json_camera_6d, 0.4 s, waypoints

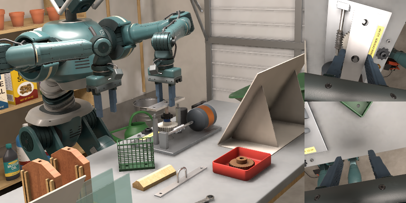R -145 30 1611, 6 96 28, -62 25 -74, 52. L 47 1 1738, 6 96 28, -78 -13 61, 40. Base. Camera 625, -6 -96 -27
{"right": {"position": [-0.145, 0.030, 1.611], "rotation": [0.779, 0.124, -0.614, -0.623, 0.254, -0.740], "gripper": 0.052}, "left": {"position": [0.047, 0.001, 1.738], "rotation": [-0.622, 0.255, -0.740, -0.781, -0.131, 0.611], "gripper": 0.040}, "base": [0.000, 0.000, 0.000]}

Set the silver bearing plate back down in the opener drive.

{"right": {"position": [-0.145, 0.030, 1.611], "rotation": [0.779, 0.124, -0.614, -0.624, 0.254, -0.739], "gripper": 0.052}, "left": {"position": [0.048, 0.011, 1.740], "rotation": [-0.622, 0.255, -0.740, -0.780, -0.130, 0.612], "gripper": 0.030}, "base": [0.000, 0.000, 0.000]}
